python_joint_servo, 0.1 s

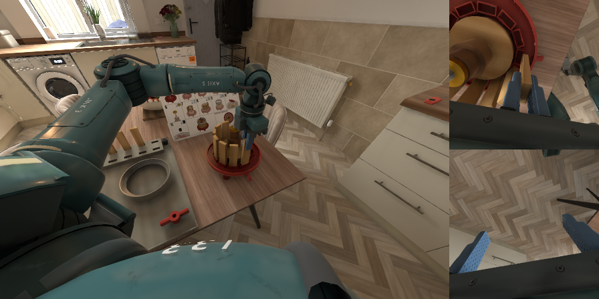R joints -1 118 24 114 -55 98 -147, 327 -352 342, 0 0 -100, 0 100 0, 110. L joints 99 34 -96 94 -83 88 21, 483 134 170, -1 0 -100, -62 -78 1, 11. Torso joints 332. Base. Head 26 43. Camera 104 36 505, 66 32 -68, 43 -90 0
right.servo_j([-0.011, 2.056, 0.426, 1.994, -0.957, 1.704, -2.567])
right.gripper.move(0.110)
left.servo_j([1.722, 0.585, -1.678, 1.641, -1.440, 1.541, 0.374])
left.gripper.move(0.011)
torso.move(0.332)
base.move(0.000, 0.000, 0.000)
head.move(0.449, 0.751)

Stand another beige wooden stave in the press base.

right.servo_j([-0.011, 2.056, 0.426, 1.993, -0.956, 1.705, -2.568])
left.servo_j([1.712, 0.599, -1.684, 1.623, -1.454, 1.532, 0.343])
left.gripper.move(0.000)
head.move(0.447, 0.750)
